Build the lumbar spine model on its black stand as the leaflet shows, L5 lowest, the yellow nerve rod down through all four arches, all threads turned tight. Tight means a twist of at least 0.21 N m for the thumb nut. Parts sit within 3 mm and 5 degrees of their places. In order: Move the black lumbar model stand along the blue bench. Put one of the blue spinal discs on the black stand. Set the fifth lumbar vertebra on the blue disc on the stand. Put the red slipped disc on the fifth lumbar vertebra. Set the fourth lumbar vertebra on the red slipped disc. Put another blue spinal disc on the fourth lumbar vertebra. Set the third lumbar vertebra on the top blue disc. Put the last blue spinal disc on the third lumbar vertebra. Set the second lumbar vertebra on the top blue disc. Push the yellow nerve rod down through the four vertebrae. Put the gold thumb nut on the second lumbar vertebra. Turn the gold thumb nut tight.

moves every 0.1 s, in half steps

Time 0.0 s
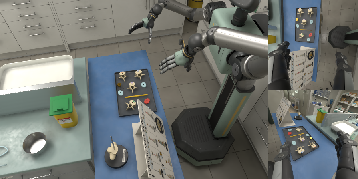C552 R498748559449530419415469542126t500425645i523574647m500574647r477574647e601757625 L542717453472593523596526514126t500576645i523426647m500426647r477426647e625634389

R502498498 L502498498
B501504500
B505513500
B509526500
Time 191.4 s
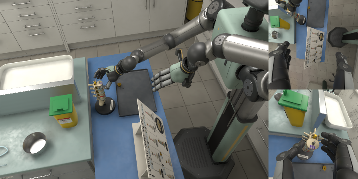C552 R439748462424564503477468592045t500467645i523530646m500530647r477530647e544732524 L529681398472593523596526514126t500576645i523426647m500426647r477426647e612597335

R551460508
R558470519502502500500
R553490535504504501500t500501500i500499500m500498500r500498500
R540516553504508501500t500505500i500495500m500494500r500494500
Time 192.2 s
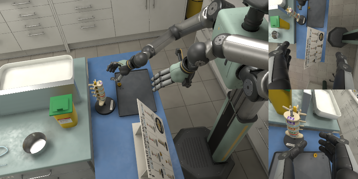C552 R454757483424563515486462592031t500474645i523524646m500522647r477523647e554731543 L529681398472593523596526514126t500576645i523426647m500426647r477426647e612597335

R512572563506510501500t500501500i500500501m500499500r500499500
R511576556506510501500t500504499i500498500m500497499r500497499
R512582553506510499500t500502500i500498500m500500499r500499500
R511582548506508499500t500503499m500498499r500498499
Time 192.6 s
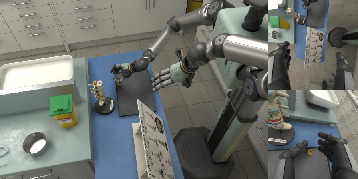C552 R456775495425562523493458591026t500477644i523522647m500520646r477520646e553723552 L529681398472593523596526514126t500576645i523426647m500426647r477426647e612597335

R510578542504508499500t500500501m500501500r500501500
R509574534504506501500t500500501
R508570526504504501500m500501501e491504491
R505560517e492506487
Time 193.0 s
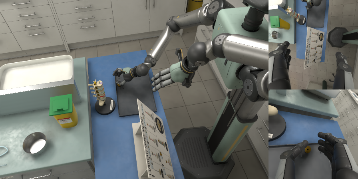C552 R457791502426562528497456590027t500477645i523521647m500521646r477521646e552722552 L529681398472593523596526514126t500576645i523426647m500426647r477426647e612597335

R504552511500502500500e496512485
R505538507e498510486
R504522503
R504510503
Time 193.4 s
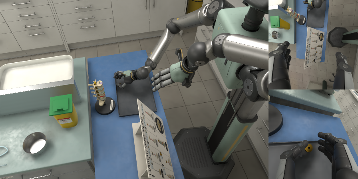C552 R457799504427562528498456590027t500477645i523521647m500521647r477521646e552724549 L529681398472593523596526514126t500576645i523426647m500426647r477426647e612597335

hold
R502498500
hold
hold
hold
R502498498
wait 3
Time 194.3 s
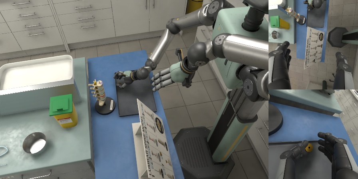C552 R457799504427562528497456590027t500477645i523521647m500521647r477521646e552724549 L529681398472593523596526514126t500576645i523426647m500426647r477426647e612597335

R502504498
R503510496
R505518495
R507524495
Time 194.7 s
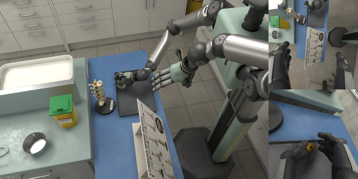C552 R458802503427562528497456590027t500477645i523521647m500521647r477521646e552725548 L529681398472593523596526514126t500576645i523426647m500426647r477426647e612597335

R507524497
R504518501
R504512499
R502506498
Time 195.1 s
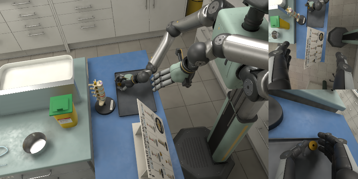C552 R458806503427562528497456590027t500477645i523521647m500521647r477521646e552727546 L529681398472593523596526514126t500576645i523426647m500426647r477426647e612597335

hold
hold
Rt500503500i500498500m500498500r500499500
Rt500506500i500495500m500494500r500495500
Ri500492500r500492500
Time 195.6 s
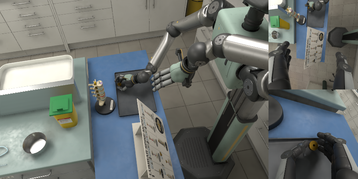C552 R458806503427562528497456590020t500480645i523519647m500518647r477519646e552727546 L529681398472593523596526514126t500576645i523426647m500426647r477426647e612597335

Rt500506500i500495500m500494500r500496500
Rt500501500i500495500m500494500r500501500
Rt500503499i500500499m500499500r500499500
Rt500505498i500499499m500499499r500496499
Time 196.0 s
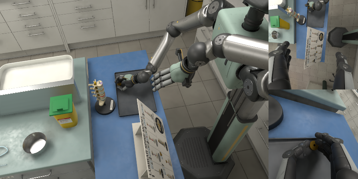C552 R458806503427562528497456590013t500482645i523514646m500513647r477518647e552727546 L529681398472593523596526514126t500576645i523426647m500426647r477426647e612597335

Rt500506498r500494499
R502498500t500506498i500498500m500498499r500494498
hold
Rr500494498
hold
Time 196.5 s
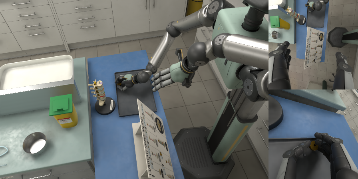C552 R458806503427562528497456590010t500484645i523512646m500512646r477518647e552727546 L529681398472593523596526514126t500576645i523426647m500426647r477426647e612597335

hold
R502494500
R502488500
R502472500
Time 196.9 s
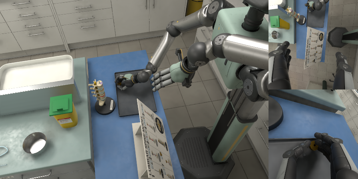C552 R458805503427562528497456590010t500484645i523512646m500512646r477518647e552727546 L529681398472593523596526514126t500576645i523426647m500426647r477426647e612597335

R500456498e496486515
R497436493e493482517
R494424489502502500500e496486514
R487412480e493492503
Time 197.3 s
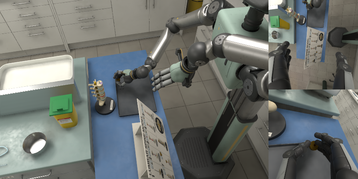C552 R457791501427562529498455589010t500484645i523512646m500512646r477518647e551723550 L529681398472593523596526514126t500576645i523426647m500426647r477426647e612597335

R482408473500504498500e491498494
R479404466
R477404466500504500500
R477404466
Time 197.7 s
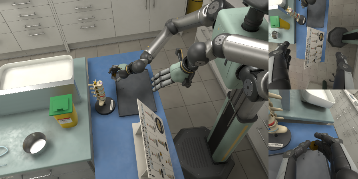C552 R452770494428562531500455590010t500484645i523512646m500512646r477518647e550724548 L529681398472593523596526514126t500576645i523426647m500426647r477426647e612598335

R477406464500504500500
R476406462500504500500
R474410461500504502500
R474410459500504502500
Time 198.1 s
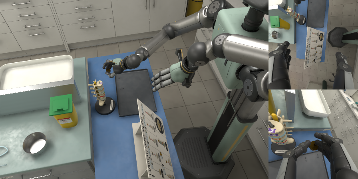C552 R446750486429562533503456590010t500484645i523512646m500512646r477518647e544725539 L529681398472593523596526514126t500576645i523426647m500426647r477426647e612598335

R472414457500504500500
R467434450502504500500
R459452441
R454476434500502502500
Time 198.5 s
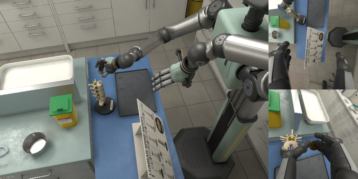C552 R437737475430562535505455589010t500484645i523512646m500512646r477518647e534722526 L529681398472593523596526514126t500576645i523426647m500426647r477426647e613598335

R454492432500504500500t500504499r500493498
R466500448
R479498464
R492500485
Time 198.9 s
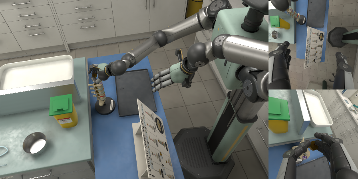C552 R430738464431562536506455589010t500484645i523512646m500512646r477517647e528717513 L529681398472593523596526514126t500576645i523426647m500426647r477426647e613598335

R500498498
hold
hold
hold
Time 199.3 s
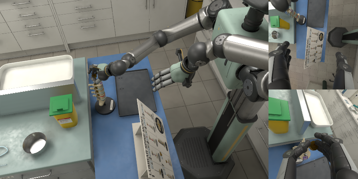C552 R430738464430562536506455589010t500484645i523512646m500512646r477517647e527717512 L529681398472593523596526514126t500576645i523426647m500426647r477426647e613598335

hold
R506500499502500502500
R513502496504500503500
R520504491506500503500
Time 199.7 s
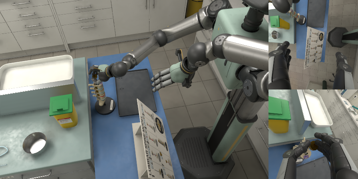C552 R432738463430561537507454588010t500484645i523512646m500512646r477517647e527716513 L529681398472593523596526514126t500576645i523426647m500426647r477426647e613598335

R524506488510500502500
R524508488510500502500
R520510489508500501500
R513512494
